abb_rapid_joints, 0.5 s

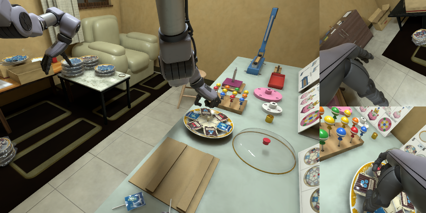R joints 13 12 49 -27 -71 115, 413 -495 68, 6 -2 -100, -28 -96 0, 30, tips 15 15 108, 24 77 110, 5 43 74, -11 40 66, -27 38 59. L joints 39 -3 52 147 105 -63, 567 236 210, 8 -2 -100, 49 -87 6, 96, tips 15 12 123, 26 -105 124, 5 -106 125, -16 -106 122, -40 -102 103. Torso joints 669. Base. Camera -368 -214 572, 84 -5 -54, -5 -100 3
T_ROB_R: MoveAbsJ [13.2,11.5,49.4,-27.3,-71.0,115.2], vmax, fine, tool0;
T_ROB_R: g_MoveTo 29.9;
T_ROB_R: Set_thumb [15.4,15.3,108.2];
T_ROB_R: Set_index [23.7,77.1,109.6];
T_ROB_R: Set_middle [5.0,43.3,74.3];
T_ROB_R: Set_ring [-11.3,39.9,65.8];
T_ROB_R: Set_little [-27.0,37.6,59.5];
T_ROB_L: MoveAbsJ [39.5,-2.9,51.7,146.6,105.2,-62.5], vmax, fine, tool0;
T_ROB_L: g_MoveTo 96.0;
T_ROB_L: Set_thumb [15.0,12.0,123.1];
T_ROB_L: Set_index [25.9,-105.4,124.4];
T_ROB_L: Set_middle [5.0,-106.2,125.3];
T_ROB_L: Set_ring [-16.1,-106.4,121.7];
T_ROB_L: Set_little [-39.7,-102.0,103.2];
Set_torso [669.4];
Set_base [0.0,0.0,0.0];

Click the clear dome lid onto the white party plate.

T_ROB_R: MoveAbsJ [9.8,12.6,61.8,-24.9,-79.3,111.3], vmax, fine, tool0;
T_ROB_R: g_MoveTo 30.1;
T_ROB_R: Set_thumb [15.4,15.1,108.2];
T_ROB_R: Set_index [23.3,77.3,109.5];
T_ROB_R: Set_middle [5.0,43.4,73.7];
T_ROB_R: Set_ring [-11.3,39.9,65.7];
T_ROB_R: Set_little [-27.1,37.6,59.6];
T_ROB_L: MoveAbsJ [39.4,-2.9,51.7,146.5,105.2,-62.5], vmax, fine, tool0;
